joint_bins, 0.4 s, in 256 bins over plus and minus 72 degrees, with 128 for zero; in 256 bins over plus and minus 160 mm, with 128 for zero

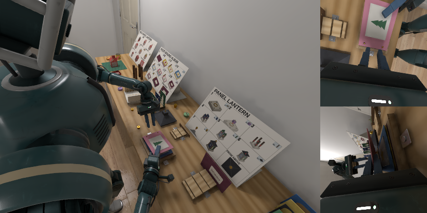R joints 4 29 -60 100 37 6 -114, 349 50 58, 54 83 -13, 2 -16 -99, 4. L joints 17 56 -37 121 -109 73 -40, 351 184 98, 5 -44 -89, -99 -12 1, 22. Torso joints 472. Base. Camera 164 -336 714, 31 69 -66, 93 -35 7

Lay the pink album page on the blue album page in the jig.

123 126 135 132 125 117 123 0 133 127 129 128 130 132 130 51 128 128 128 128
